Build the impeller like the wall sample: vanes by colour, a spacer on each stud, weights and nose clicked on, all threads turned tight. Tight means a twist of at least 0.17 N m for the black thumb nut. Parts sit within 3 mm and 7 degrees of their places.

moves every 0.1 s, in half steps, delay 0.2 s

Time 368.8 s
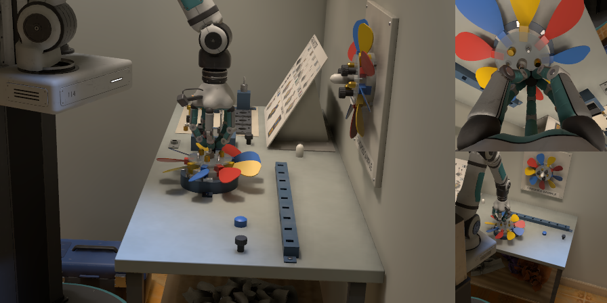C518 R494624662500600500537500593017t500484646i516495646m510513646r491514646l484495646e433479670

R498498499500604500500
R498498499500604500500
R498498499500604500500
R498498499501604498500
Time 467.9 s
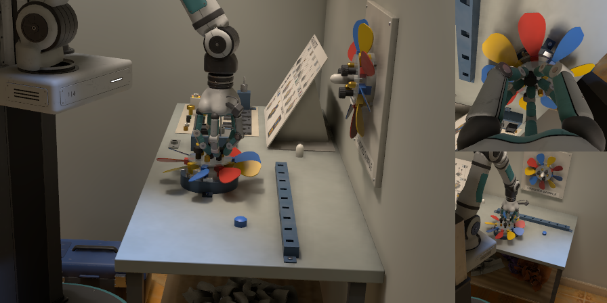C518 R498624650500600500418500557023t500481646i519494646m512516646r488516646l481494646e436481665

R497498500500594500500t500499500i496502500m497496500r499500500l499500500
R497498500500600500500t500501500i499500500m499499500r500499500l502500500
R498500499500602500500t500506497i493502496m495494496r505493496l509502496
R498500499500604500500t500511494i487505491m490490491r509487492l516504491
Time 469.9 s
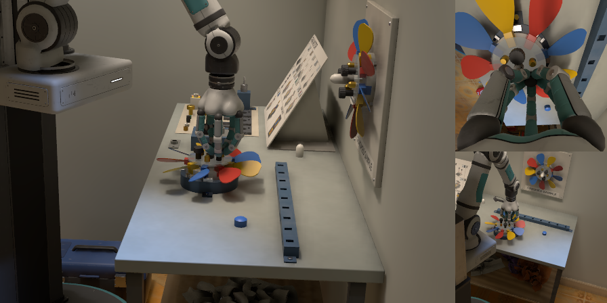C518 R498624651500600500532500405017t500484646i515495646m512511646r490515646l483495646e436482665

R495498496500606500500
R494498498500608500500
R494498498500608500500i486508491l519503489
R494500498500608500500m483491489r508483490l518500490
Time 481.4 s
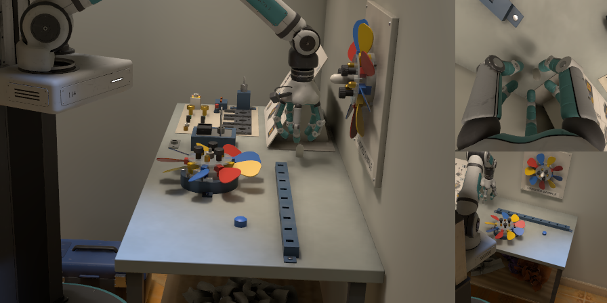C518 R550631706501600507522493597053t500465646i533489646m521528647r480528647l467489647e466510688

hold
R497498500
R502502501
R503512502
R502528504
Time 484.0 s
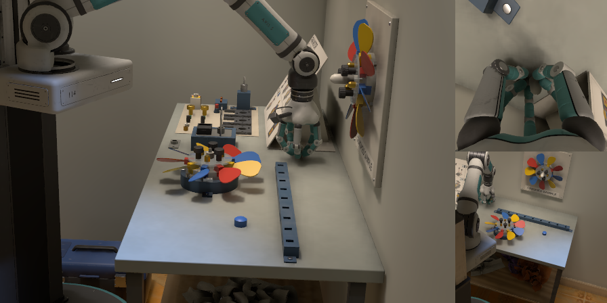C518 R551643707502600507522493597027t500479643i517494641m516514643r484514643l484495641e471517689

R492496477
R492498477
R494500481
R496500489
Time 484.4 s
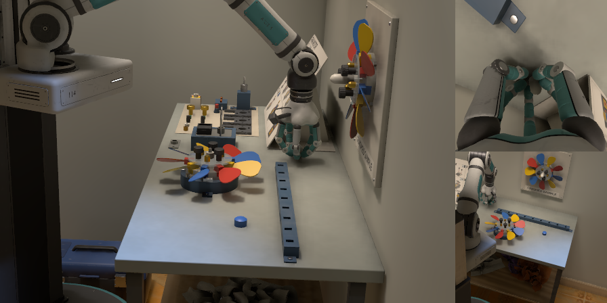C518 R550643703502600507522493597026t500479642i517494641m516514643r484513643l484495641e470516687

hold
hold
Rt500499500i501500500m494497497r505498498
Rt500496502i504499502m497501500r503502500l496499502
Rt500490503i512496504m502509502r497509502l488496504
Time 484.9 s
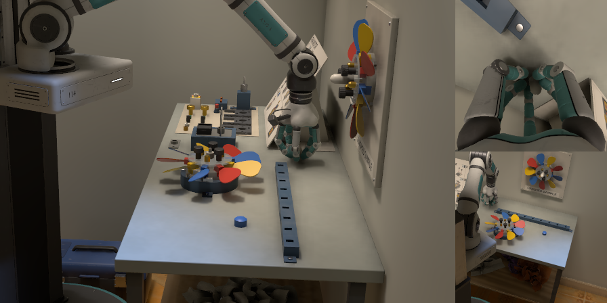C518 R550643702502600507522493597026t500479642i517494641m516514643r484513643l484495641e470516686

Rt500487503i516495504m506514503r494514503l483494505
Ri513496504m506513503r494513503l486495504
Rt500495501i508498502m503509502r497510502l491497502
Rt500498501i503499501r500505501
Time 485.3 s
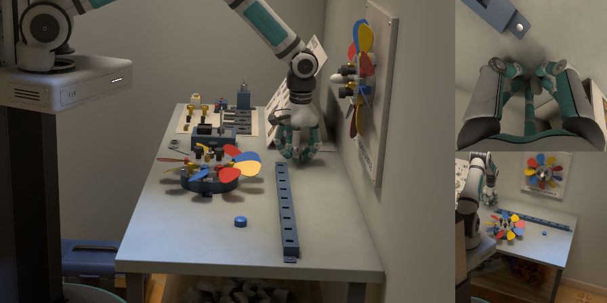C518 R550643702502600507522493597047t500467646i529490645m520523645r480523645l472491645e470516686

Rm499501500r501502500
R498496499
R498494499
R498486499
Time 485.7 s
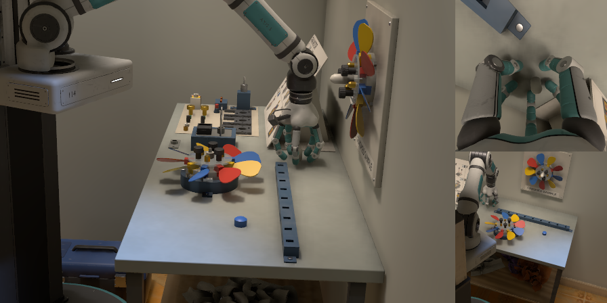C518 R550643702502600507522493597056t500464647i534489647m521529647r479529647l466489647e470516686

R497464500
R497444500500498500500
R499456504499494502500
R500482510497488500500
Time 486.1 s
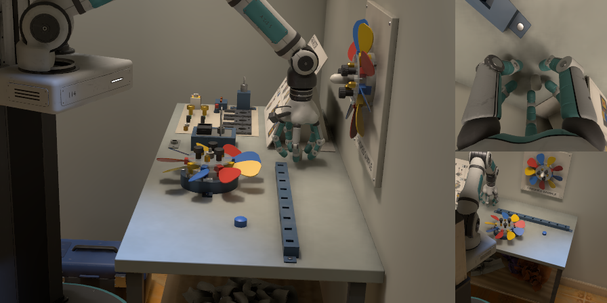C518 R550638702502600507522493597056t500464647i534489647m521529647r479529647l466489647e468512686

R502496521493478500500
R504498528490472500500
R505498524492476501500
R501498516496484502500
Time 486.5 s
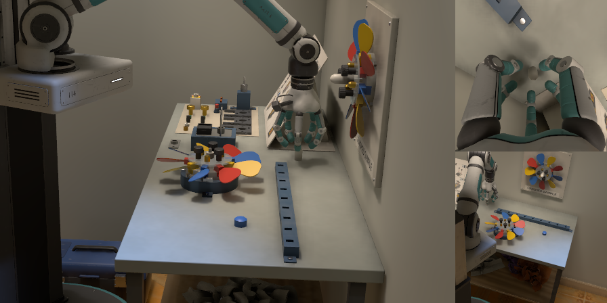C518 R551634705501600503510497599056t500464647i534489647m521529647r479529647l466489647e468513689

R501498506500490500500
R499498502500496500500
hold
hold
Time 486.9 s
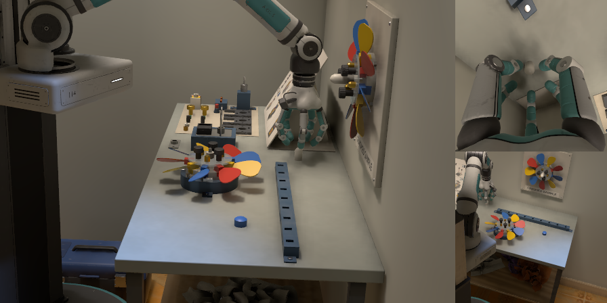C518 R552634708500600500498500600056t500464647i534489647m521529647r479529647l466489647e469514691

hold
R496496495
R494496491
hold
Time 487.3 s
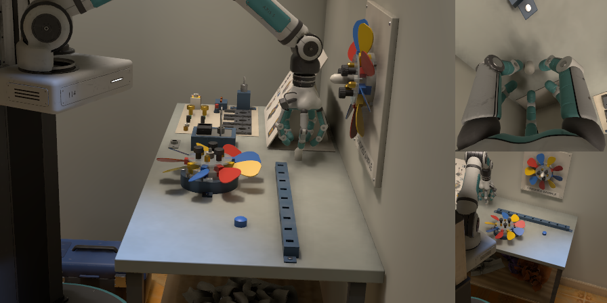C518 R551634708500600500499500600056t500464647i534489647m521529647r479529647l466489647e468514691

hold
hold
R496504495t500504500i496501500m498497500r502497500l503501500
R496512492t500505500i495502500m497496500r503496500l505502500
R496520492t500505500i495502500m497496500r503496500
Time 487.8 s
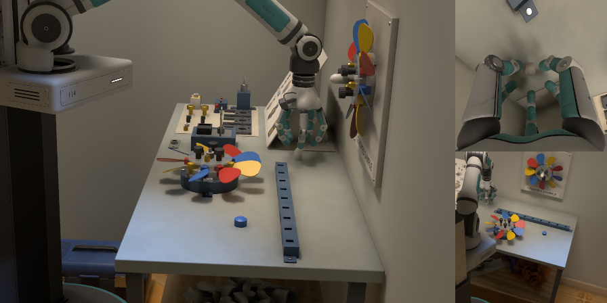C518 R551634707500600500499500600056t500464647i534489647m521529647r479529647l466489647e468514690

R498524496t500505500i495502500m497496500r503496500l505502500
R498524499t500505500i495502500m497496500r503496500l505502500
R497520500t500505500i495502500m497496500r503496500l505502500
R497510500t500505500i495501500m497496500r503496500l505502500
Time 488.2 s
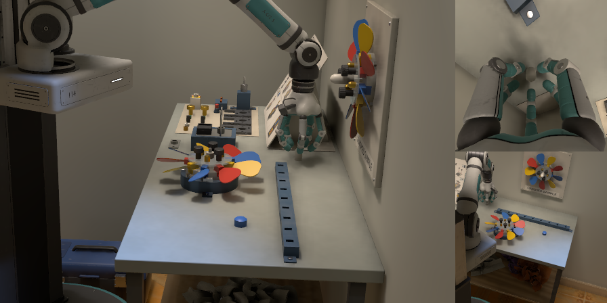C518 R551639706500600500499500600043t500471647i528491647m517524647r482525647l471491647e470517690

Rt500505500i495501500m497496500r503496500l505501500
Rt500505500i494501500m497495500r503496500l505501500
Rt500505500i494502500m497495500r503495500l505501500
Rt500505500i494502500m497495500r503495500l505502500
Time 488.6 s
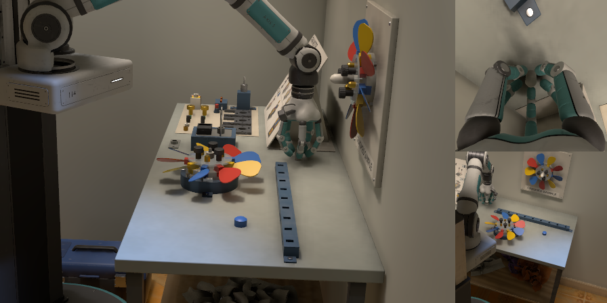C518 R551642706500600500499500600031t500477647i522493647m514519647r486520647l477493647e470518690

Rt500505500i494502500m496495500r503495500l505502500
Rt500505500i494502500m496495500r503495500l506502500
Rt500506499i494502499m496495499r504495499l506502499
Rt500503498i495502497m497496497r503496497l505501497
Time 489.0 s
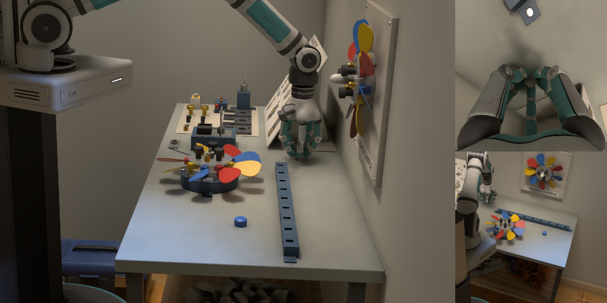C518 R551642706500600500499500600019t500483647i516495648m510514647r489515647l483494647e470518690

Rt500508495i488504492m493490492r507490493l511504493
Rt500512492i482506488m489485488r511485489l517506489
Rt500513492i481506487m489484488r512484488l518506488
Ri482506489l518506489
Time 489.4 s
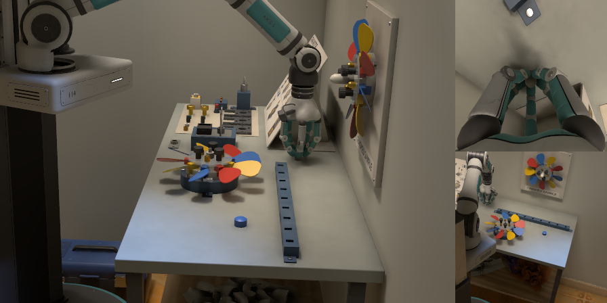C518 R551642706500600500499500600016t500485646i514495647m509513646r490514647l484495647e470518690

Rt500512493i482506489
R498490499m489485489
R498474499
R494450495
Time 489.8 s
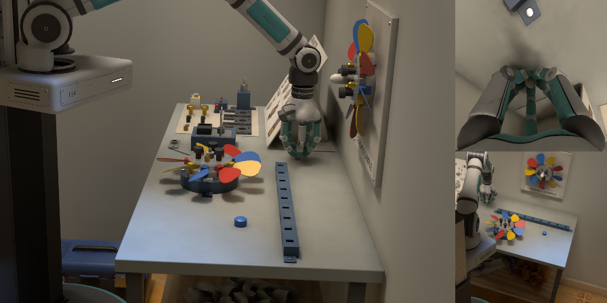C518 R551641706500600500499500600016t500485646i514495647m509513646r490513647l485495646e470517690

R482424487
R467410473
R448410456
R430426440
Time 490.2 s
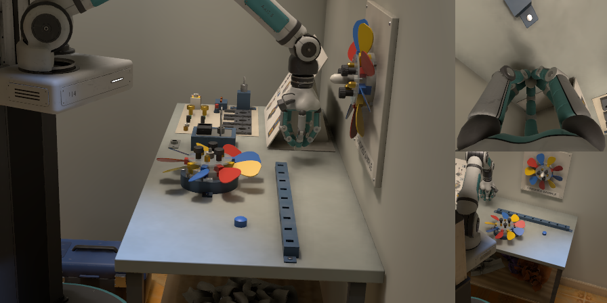C518 R549629704500600500499500600016t500485646i514496647m509513646r490513647l485495646e464507688

R415448430
R409470425
R408486422
R410496423
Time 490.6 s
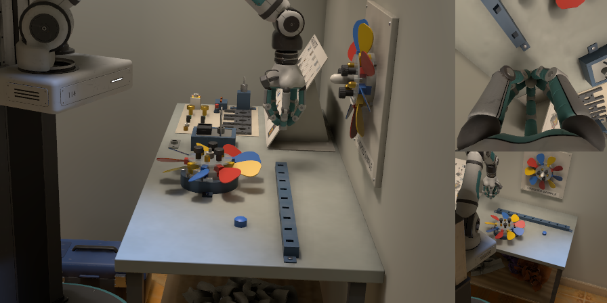C518 R533616691500600500499500600016t500485646i514496647m509513646r490513647l485495646e450490681

R410498423
R410498423
R408498422
R412498427
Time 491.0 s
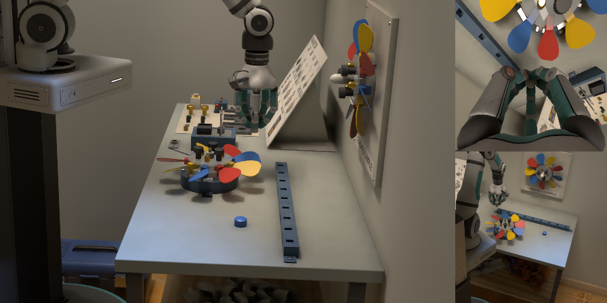C518 R514615674500600501499499600016t500485646i514496647m509513646r490513647l485495646e438482674

R420498433
R435498447
R455498464
R475502479
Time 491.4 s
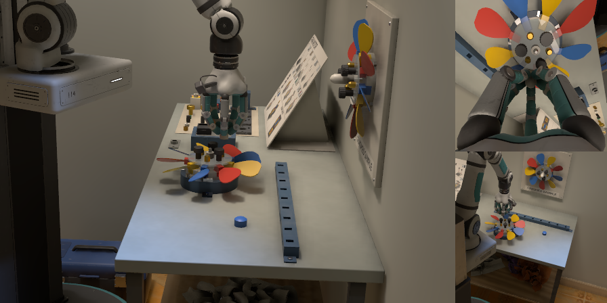C518 R497615659500600501499499600016t500485646i514496647m509513646r490513647l485495646e428477669

R490508490
R497512498
R497512500
R497508500
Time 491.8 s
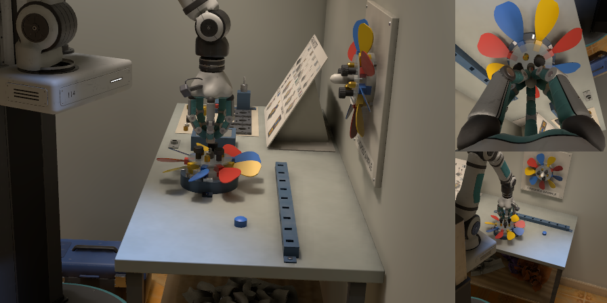C518 R492616655500600500499500600016t500485646i514496647m509513646r490513647l485495646e427477668

hold
R498498499
hold
R498498499
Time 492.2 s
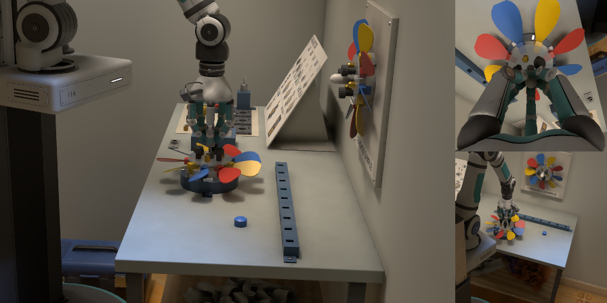C518 R492618655500600500499500600016t500485646i514496647m509513646r490513647l485495646e428477668

hold
R498500499
R498502499
R498504499
R497506498
R497510498
R497512498
